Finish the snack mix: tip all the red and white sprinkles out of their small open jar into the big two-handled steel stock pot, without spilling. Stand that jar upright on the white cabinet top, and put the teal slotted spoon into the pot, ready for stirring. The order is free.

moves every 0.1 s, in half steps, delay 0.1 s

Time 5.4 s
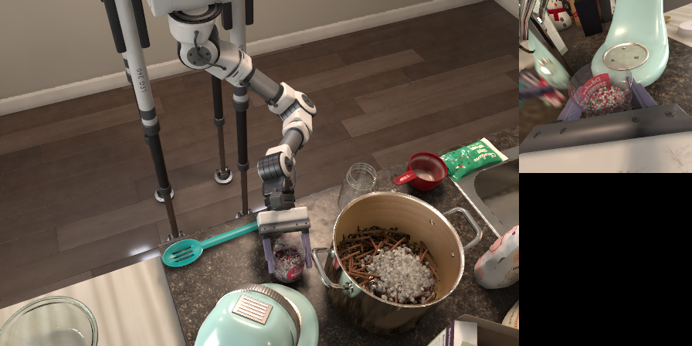C552 R519723357514536408401500486072e532736493

R500490500
R500478503
R501456507
R503436511
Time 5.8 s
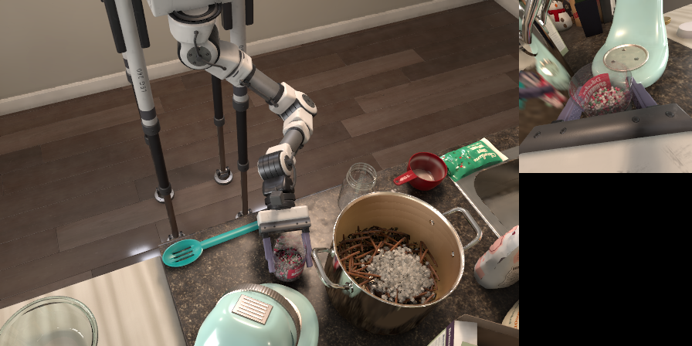C552 R519721358514536408401500485072e533736492

R506418520500498500500e532454493
R507412527e534450497
R505424527e530456501
R504444521
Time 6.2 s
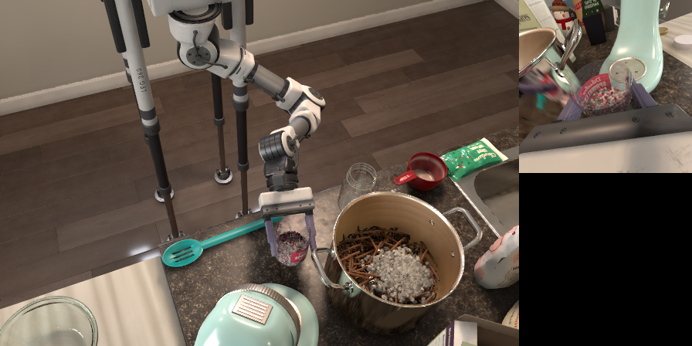C552 R520707361514536408401500485072e538728491

R503470511
hold
hold
hold
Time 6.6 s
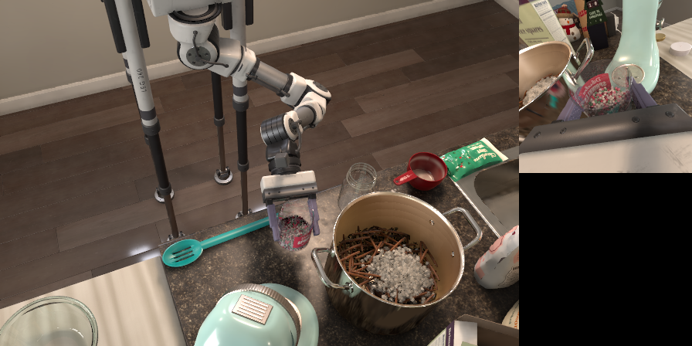C552 R520699364514536408401500485072e541723491

R501472501500498500500
R507442504
R520406503500500503500
R541390498499502507500e535422487
R568396488497504511500e530424493
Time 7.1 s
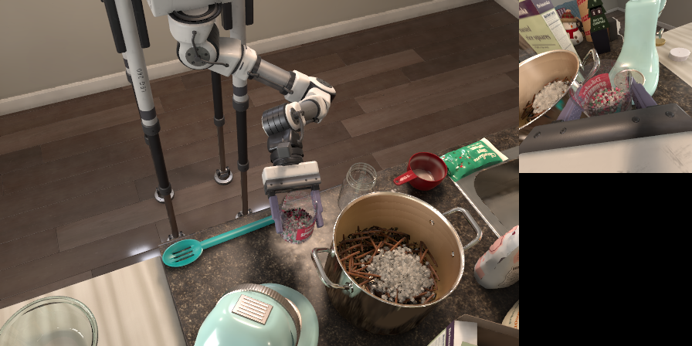C552 R522690365515536408401499484072e545717488

R595420478496504516500
R613454465496504521500
R617480458495502531500
R599498454495496545500
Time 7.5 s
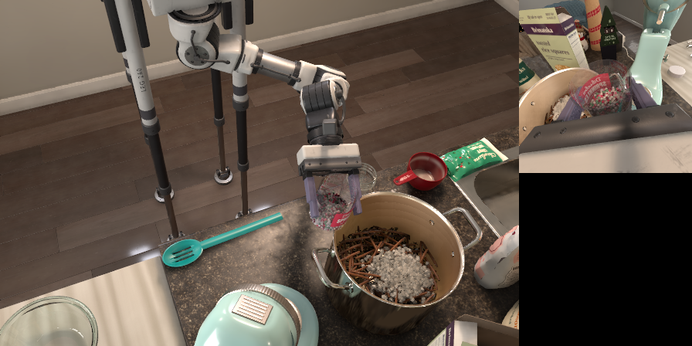C552 R539673360508536407401489487072e549705486

R570506454494486558500
R535510459495480565500
R510510465496478564500
R495508470496478561500
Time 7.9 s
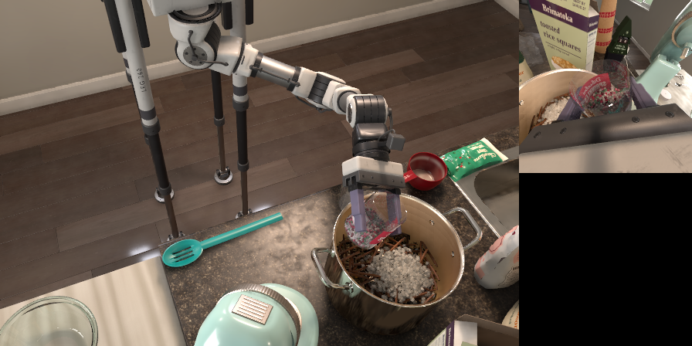C552 R554673351501535406414453482072e548706479

R491510475498478559500
R493508479498480559500
R493506482498482559500
R496504484498484559500
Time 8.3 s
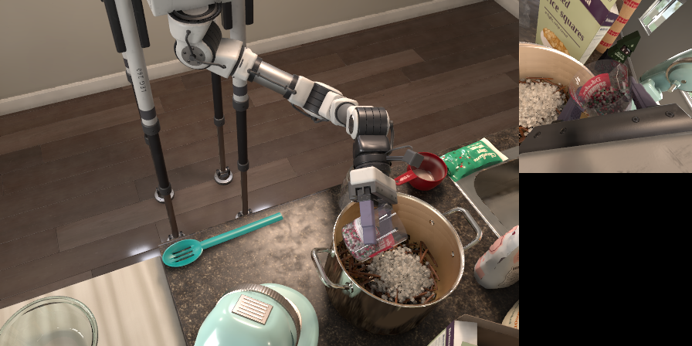C552 R553675345500534406444422472072e545709472

R497500486499484558500
R497500489499486558500
R498498490499488558500
R501496493501488559500
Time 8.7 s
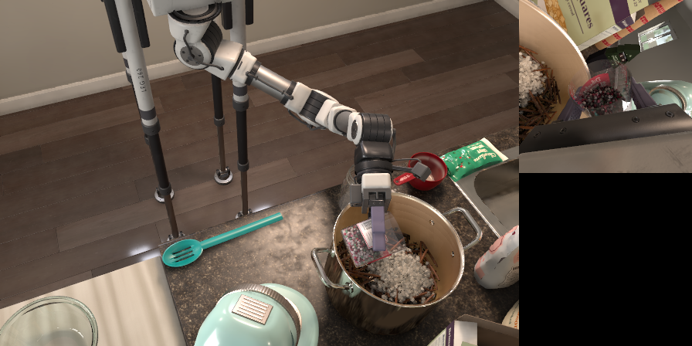C552 R552675342496533406484407468072e543712468

R503494494503490559500
R504492496505490561500
R504490496503490562500
R507488496505488564500
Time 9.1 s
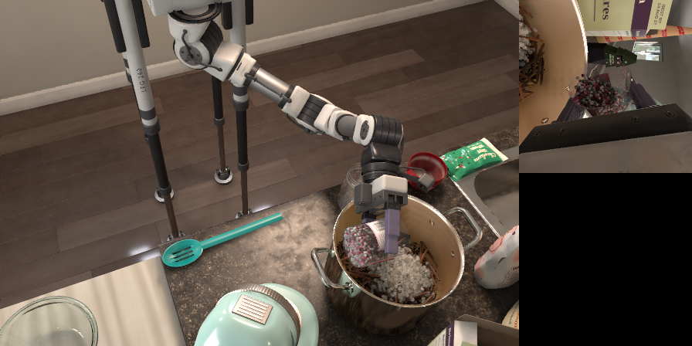C552 R553674341489532406525409466072e541712464

R508488497508488564500
R510486498511490566500
R510486498511490566500
R508486500509490556500
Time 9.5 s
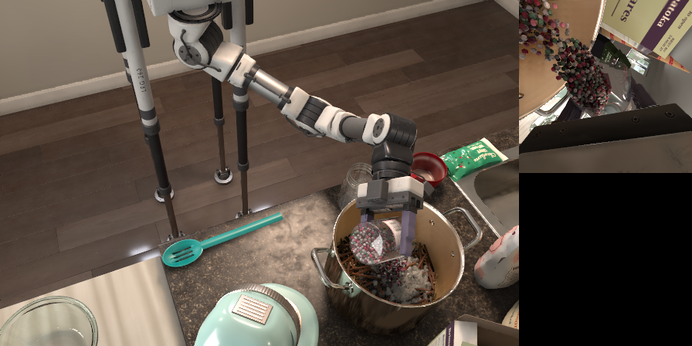C552 R554672340481531407565432465072e540711461

R506490500509492542500
R504494501504496524500
R501498499
hold
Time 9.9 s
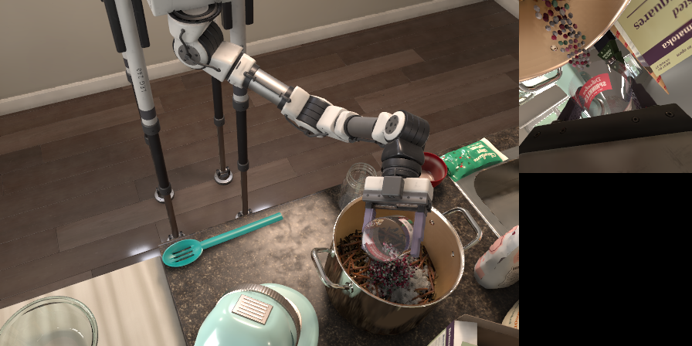C552 R556669340476530408584458465072e540709459

hold
hold
hold
hold
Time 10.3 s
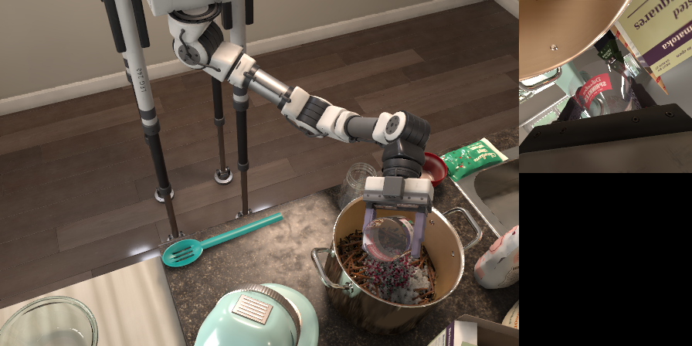C552 R556669340476530408584459465072e540709459

R500500500501500501500
hold
hold
hold
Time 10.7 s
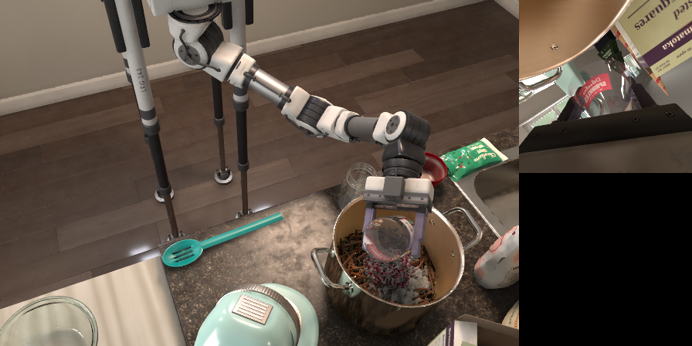C552 R556670340476530408584459465072e540709458

hold
hold
hold
hold
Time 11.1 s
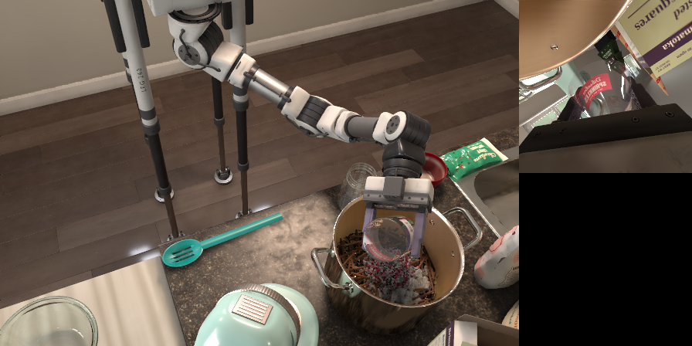C552 R556670340476530408584459465072e540709458

hold
R479496502496502482500
R456494502493504462500
R426490504492506439500
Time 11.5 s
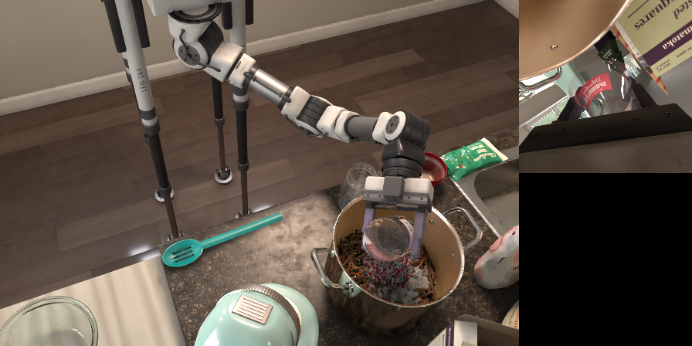C552 R555669340477530407582456465072e540709459

R410488504492506425500
R394488505496508415500
R386492508502508409500
R381496512510506409500
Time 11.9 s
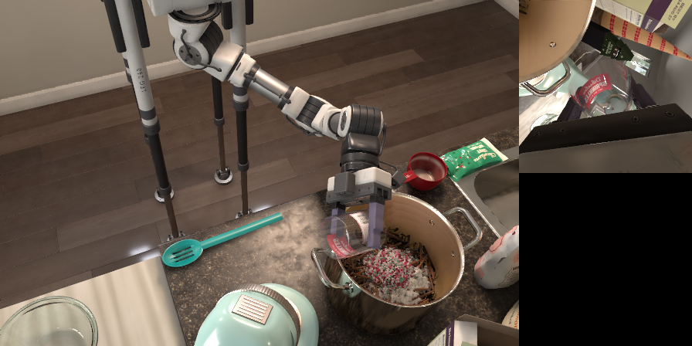C552 R537667341489533406550420466072e541711462

R377502517519504412500
R374510520529500422500
R376520524536496432500
R377534528543492447500e482386424
